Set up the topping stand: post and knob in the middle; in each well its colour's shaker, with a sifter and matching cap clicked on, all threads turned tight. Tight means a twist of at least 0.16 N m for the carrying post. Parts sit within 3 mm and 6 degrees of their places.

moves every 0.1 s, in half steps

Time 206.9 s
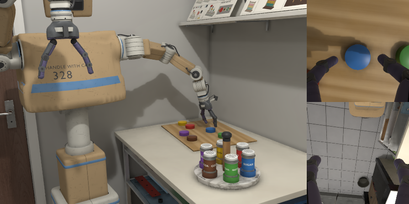C512 R436525495500600500588500548126t500426646i500574647e386460519 L578628694527596513544500410069t500543646i500457646e516525685

L498534500t500495500i500505500
L498532500i500505500
L496524502t500495500i500505500e503530490
L496516500t500495500i500505500e499526494
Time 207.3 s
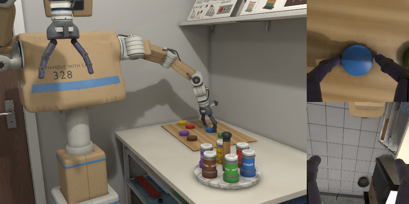C512 R436525495500600500588500548126t500426646i500574647e386460519 L578635694526596513544500410059t500538646i500462647e517531683

L496508500t500495500i500505500
Lt500495500i500505500
Lt500495500i500505500
Lt500495500
Lt500490498i500516497
Lt500479493i500533490
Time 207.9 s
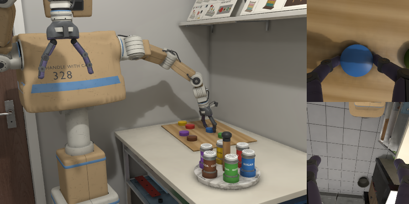C512 R436525495500600500588500548126t500426646i500574647e386460519 L578636694527596513544500410050t500532646i500466646e517532683

L496496502t500470488i500545481
L496478500500502500500
L497456492500504500500t500470489i500545481
L498440464500510500500i500546481
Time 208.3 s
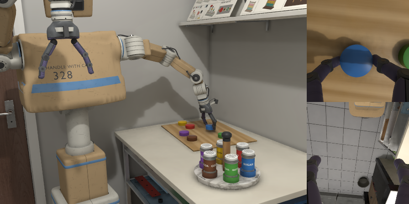C512 R436525495500600500588500548126t500426646i500574647e386460519 L578632693527596513543500410047t500530645i500466646e516529684

L500434434500516500500e497460510
L503442412500518500500e506472501
L504456400500520500500e517480492
L505468396500520500500e526488485
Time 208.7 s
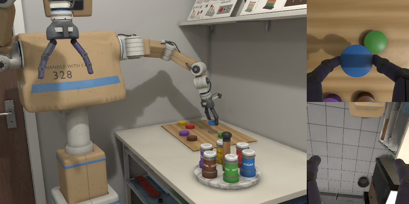C512 R435525495500600500588500548126t500426646i500574647e386460519 L579620675528595510531500405047t500530645i500466646e517521685

L505472394498520500500e533496478
L505474392498520500500e538500472
L505474394500520500500e545498465
L503474396500520502500e547496461
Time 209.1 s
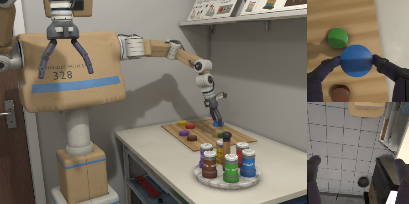C512 R436525495500600500588500548126t500426646i500574647e386460519 L581614649530595505514500401047t500530645i500466646e524520680

L503474394500520502500e550496456
L505474396500518500500
L504476398500518500500
L502476398498520502500
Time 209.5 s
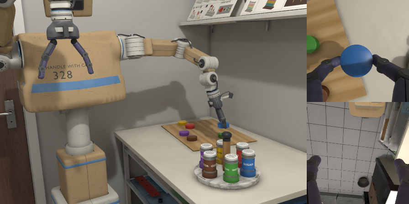C512 R436525495500600500588500548126t500426646i500574647e386460519 L582610625530595500500500400047t500530645i500466646e535519669

L503474396498520502500
L503474394500520500500
L505474392500520500500
L505474396500520500500
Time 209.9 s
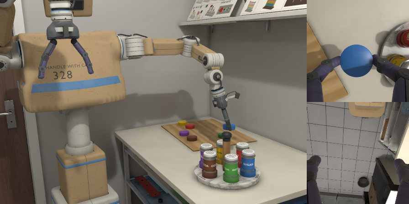C512 R436525495500600500588500548126t500426646i500574647e386460519 L583605605529596496487500401047t500530645i500466646e545516653

L503472394498520500500
L502474398498518500500
L505474396498518498500e518482405
L505474396500520498500
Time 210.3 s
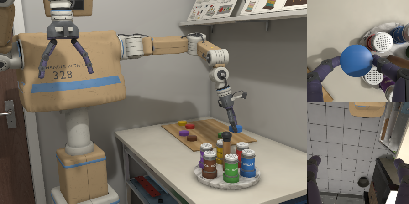C512 R436525495500600500588500548126t500426646i500574647e385460519 L585600578528596491471500404047t500530645i500466646e550513635

L505474396500520500500
L503480394500520500500
L502490398498518498500
L502508400498520498500
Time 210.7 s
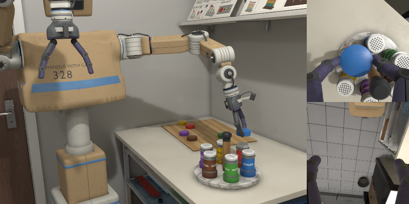C512 R436525495500600500588500548126t500426646i500574647e385460519 L586598555526596487457500410047t500530645i500466646e550511614

L503528410498518500500
L501542440498514500500
L499546474500510498500
L499530494
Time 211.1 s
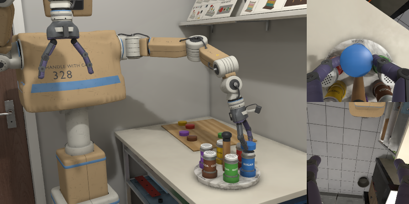C512 R436525495500600500588500548126t500426646i500574647e385459519 L587607543525596485448500414047t500530645i500466646e546516599

L498508502498502498500
hold
hold
hold
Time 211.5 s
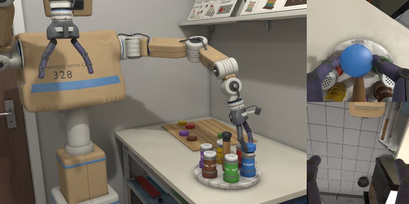C512 R436525495500600500588500548126t500426646i500574647e385459519 L587608543525595484448500415047t500530645i500466646e546517599

hold
hold
L496494503
hold
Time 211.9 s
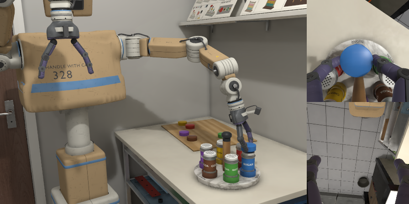C512 R436525495500600500588500548126t500426646i500574647e385459519 L587607544525595484448500415047t500530645i500466646e546517599

hold
hold
L496502502
L496512503
L496520503
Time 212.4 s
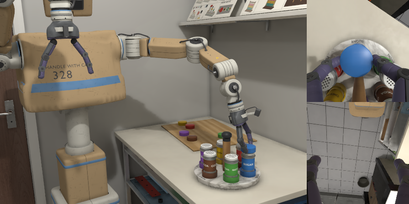C512 R436525495500600500588500548126t500426646i500574647e385459519 L587610544525595484448500415047t500530645i500466646e546518599

L496522503
L496520502
L496516502
L496514503
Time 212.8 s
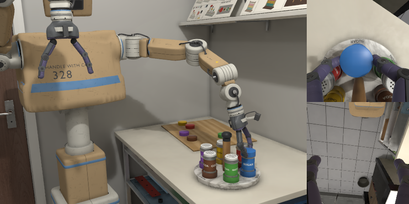C512 R435525495500600500588500548126t500426646i500574647e385459519 L587613544526595484448500415047t500530645i500466646e546521598

L496518503
L496520503
hold
L495518505
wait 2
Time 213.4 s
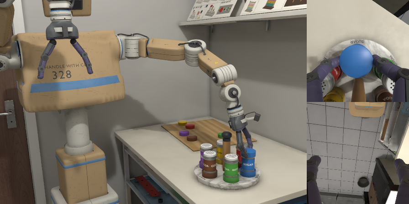C512 R435525495500600500588500548126t500426646i500574647e386460519 L587614543526595484448500415047t500530645i500466646e545521597

L495510505t500484496i500525494
L495502505t500501500i500501500
L496502503t500502500i500498500
L496500503t500504500i500497500
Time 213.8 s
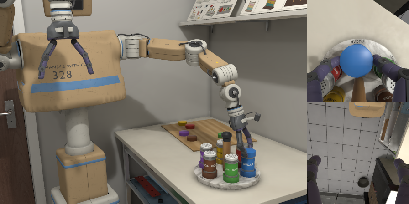C512 R436525495500600500588500548126t500426646i500574647e386460519 L587614543526595484448500415051t500532645i500464646e545521597

L496496503t500512500i500491500
L496486503t500517500i500486500
L496466502t500513501i500491501
L497450506t500505500i500496500
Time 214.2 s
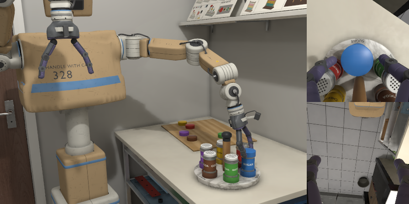C512 R436525495500600500588500548126t500426646i500574647e385459519 L587613544525595484448500415074t500545646i500454646e546519598

L507450527500498500500
L520456551500496500500t500499500i500501500
L533476575498490498500
L539498589499484494500
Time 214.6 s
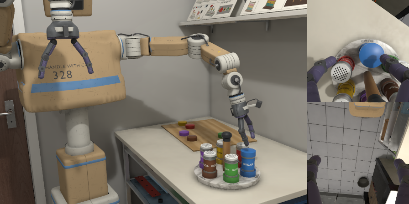C512 R436525495500600500588500548126t500426646i500574647e385459519 L592603553527595484451500413078t500547646i500453646e549514609

L536510599497482494500
L528512602497482494500
L518512601497482494500
L509514604499482492500
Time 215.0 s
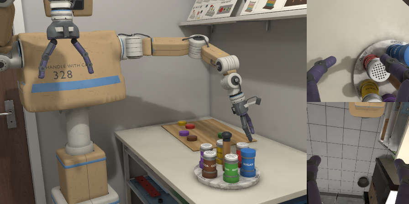C512 R436525495500600500588500548126t500426646i500574647e385459519 L599606575533593487464500407077t500547646i500453646e551516627

L501516605499482492500
L493516604497482494500
L487514603497482494500
L483514605499482492500
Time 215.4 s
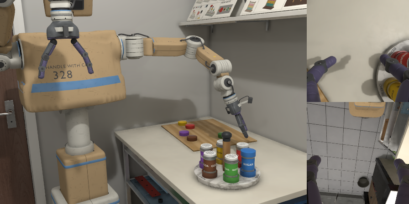C512 R436525495500600500588500548126t500426646i500574647e385460519 L599611598540591490477500403077t500547646i500453646e547517646

L481514603499482492500
L481516604499480492500
L481516603499482494500e466500560
L483516603499482494500e465502558
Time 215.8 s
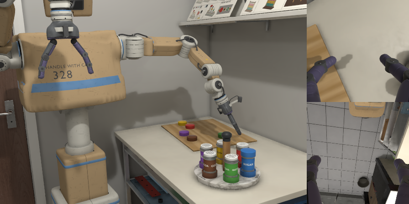C512 R436525495500600500588500548126t500426646i500574647e386460519 L596614621546588496491500400077t500547646i500453646e541517661

L481516604499482492500e463500554
L481514604501482492500e466496544
L481514603501482492500e469494537
L481516603501482492500e470498531
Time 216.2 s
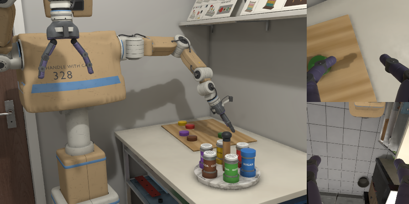C512 R436525495500600500588500548126t500426646i500574647e386460519 L593619644551586503505500400077t500547646i500453646e533516672

L482520601501482492500e477498523
L484522597501482492500e484500516
L486524579501486494500e493508505
L490524551500492496500
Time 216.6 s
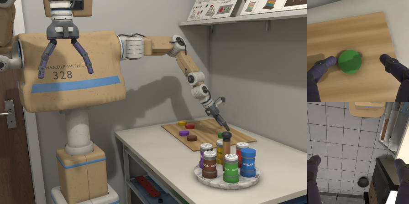C512 R436525495500600500588500548126t500426646i500574647e386460519 L590624664555583510517500402077t500547646i500453646e529516676

L493514527500496498500
L497502508
hold
L496496500
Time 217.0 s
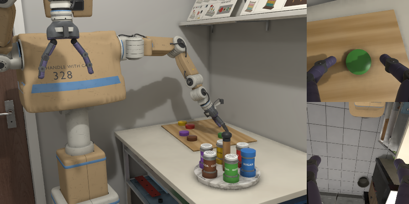C512 R436525495500600500588500548126t500426646i500574647e386460519 L590626667555583511519500402077t500547646i500453646e529517676

L498496502t500496500i500505500
L500508502500500498500e542490457
L498524498i500505500e566496425
L497534496t500495500i500505500
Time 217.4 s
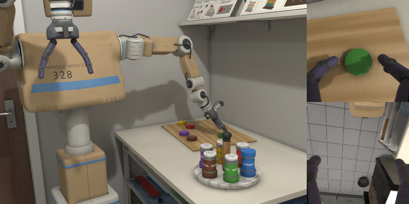C512 R436525495500600500588500548126t500426646i500574647e386460519 L590630667556582511519500402069t500543646i500458646e536516668

L496534498i500505500
L496524502t500495500i500505500
L494514501t500495500i500505500
L496506500t500495500i500505500
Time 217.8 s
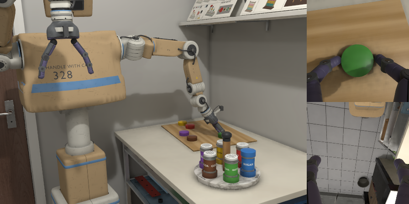C512 R436525495500600500588500548126t500426646i500574647e386460519 L589636667556582511519500402057t500537646i500464646e542521659

Lt500495500i500505500
Lt500495500i500505500
Lt500499500i500501500
Lt500489497i500517496
Lt500477494i500534489
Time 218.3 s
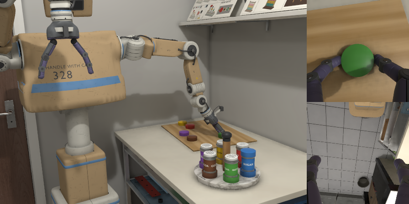C512 R436525495500600500588500548126t500426646i500574647e386460519 L590636667556582511519500402052t500534646i500466646e542521658

L496494502t500469489i500544481
L496478498i500543482
L497460488t500468488i500544481
Re508502503 L498450453500498502500t500469489e482464532
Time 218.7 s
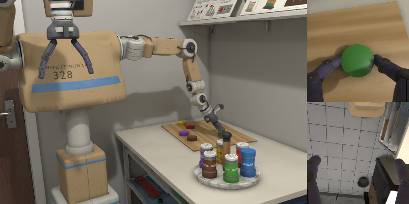C512 R436525495500600500588500548126t500426646i500574647e386460519 L590633666556582511519500402048t500532645i500468646e540518663

Re510502503 L500446421e492468513
L500452403500500500500
L501458395
L501462395
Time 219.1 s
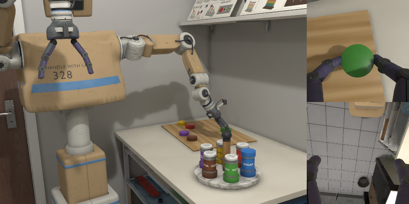C512 R436525495500600500588500548126t500426646i500574647e386460519 L590622646555583511520500402048t500532645i500468646e539513664

L501464395500498500500
L500466397
L498466397
L498466397
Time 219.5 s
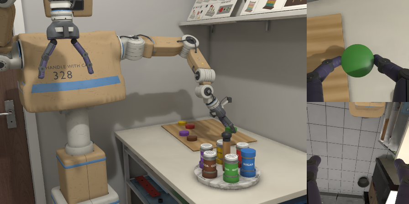C512 R436525495500600500588500548126t500426646i500574647e386460519 L590615623555583511520500402048t500532645i500468646e543517656

L498466397
L498466399
L498466397e524512402
L500466397
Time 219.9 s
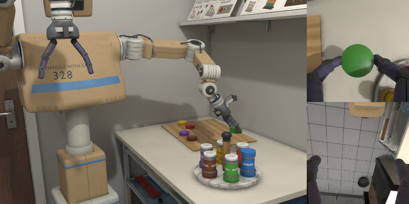C512 R436525495500600500588500548126t500426646i500574647e386460519 L590609604555583511521499402048t500532645i500468646e549521639

L501462395500496498500
L496466399
L495466395e498482387
L494466397e488464382
